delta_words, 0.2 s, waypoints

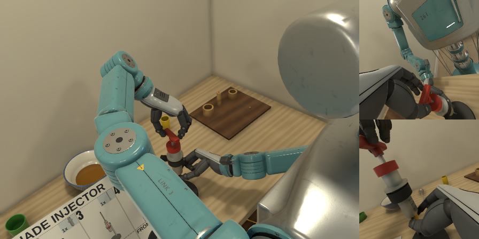R -71 751 629, -86 42 -28, -30 0 95, 5, tips 16 33 124, 16 60 125, 6 45 62. L -78 582 631, 0 100 0, -100 0 7, 30, tips 15 -24 124, 24 -69 125, 6 -69 126. Base. Camera 857, -6 65 76, 100 10 0

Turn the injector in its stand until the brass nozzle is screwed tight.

R up 1 close 5t503522492i505478490m500499501 L left 1 near 1 ccw 8 open 12t500509500i500491500m500492500 B500500500
